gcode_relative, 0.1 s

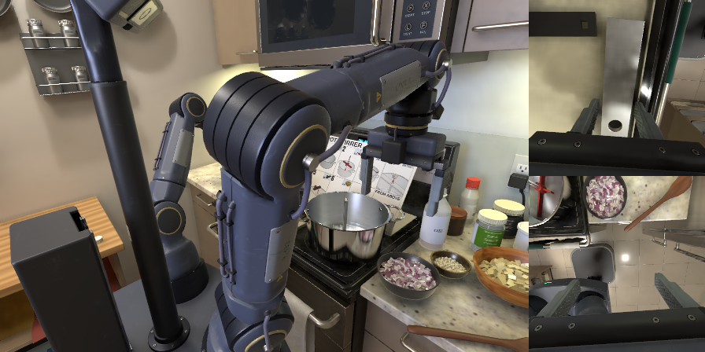R 331 -297 344, 0 0 -100, 0 -100 0, 110. L 481 274 29, 0 0 -100, -100 5 0, 51. Base. Camera -145 -499 585, 59 71 -37, 75 -65 -5

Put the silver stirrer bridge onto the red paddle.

T2 G91 G1 X0.1 Y0.0 Z-0.9 A0.0 B0.0 C0.0 S11.3
